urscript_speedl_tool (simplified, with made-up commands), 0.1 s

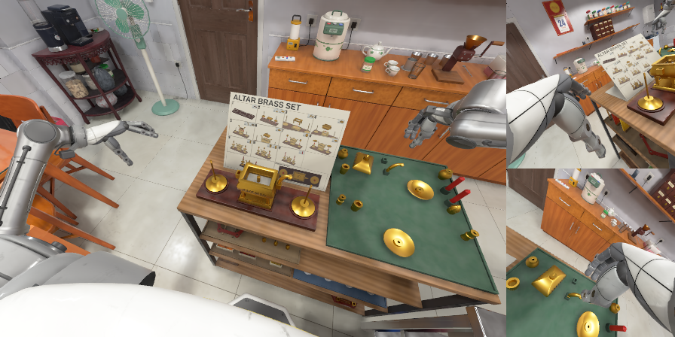R 521 446 487, -1 100 0, 32 1 95, 30, tips 15 28 134, 25 74 135, 7 74 136, -11 44 71. L -374 475 474, 44 89 13, -55 38 -75, 104, tips 9 10 133, 25 -112 135, 6 -113 135, -11 -113 131. Base. Camera 652, 0 78 63, 100 0 0

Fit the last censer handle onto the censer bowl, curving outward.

right: speedl(in_tool([-0.044, 0.032, 0.162, 0.00, 0.00, 0.00]), a=5)
right: rq_move(183)
right: set_thumb([0.000, 0.000, 0.000])
right: set_index([0.000, 0.000, 0.000])
right: set_middle([0.000, 0.000, 0.000])
right: set_ring([0.000, 0.000, 0.000])
left: speedl(in_tool([0.000, 0.000, 0.000, 0.00, 0.00, 0.00]), a=5)
left: rq_move(0)
left: set_thumb([0.000, 0.000, 0.000])
left: set_index([0.000, 0.000, 0.000])
left: set_middle([0.000, 0.000, 0.000])
left: set_ring([0.000, 0.000, 0.000])
set_base([0.000, 0.000, 0.00])
